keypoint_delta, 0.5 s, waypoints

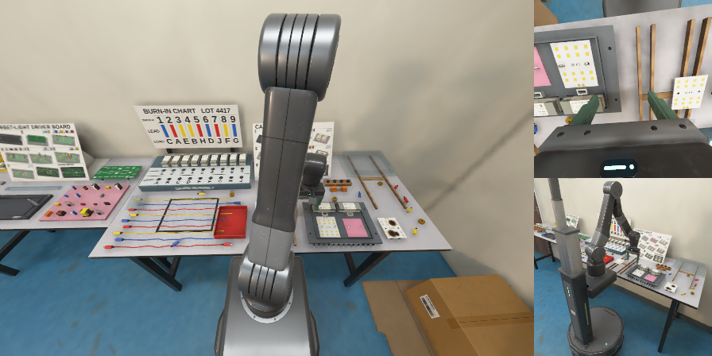R 157 607 442, 0 100 0, -100 0 -1, 89. Base. Head 0 45. Camera 709, 0 71 71, 100 0 0

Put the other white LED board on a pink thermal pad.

R334512539503499505494499500 B500500500
